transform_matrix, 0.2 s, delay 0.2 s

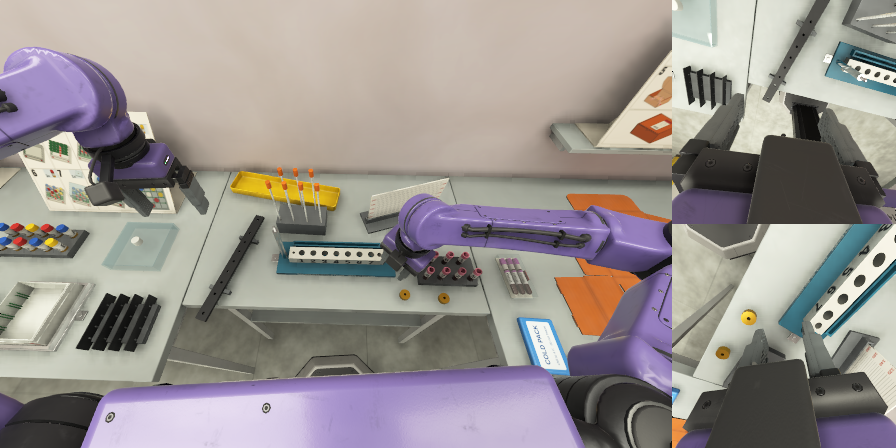R 356 -154 106, 6 6 -100, 74 67 8, 44. L 415 283 291, 0 0 -100, 0 -100 0, 94. Base. Head -3 56. Camera 121 -3 648, 56 -3 -83, -5 -100 0
right matrix: -0.668 0.741 0.060 0.356 0.744 0.666 0.056 -0.154 0.001 0.082 -0.997 0.106; gripper: 0.044
left matrix: 1.000 0.000 0.000 0.415 0.000 -1.000 -0.002 0.283 0.000 0.002 -1.000 0.291; gripper: 0.094
base: 0.000 0.000 0.000
head: -0.048 0.979

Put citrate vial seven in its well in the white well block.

right matrix: -0.954 0.298 0.009 0.358 0.298 0.954 0.022 -0.274 -0.002 0.024 -1.000 0.115
left matrix: 1.000 0.001 0.000 0.415 0.001 -1.000 0.000 0.284 0.000 0.000 -1.000 0.291
head: -0.047 0.978
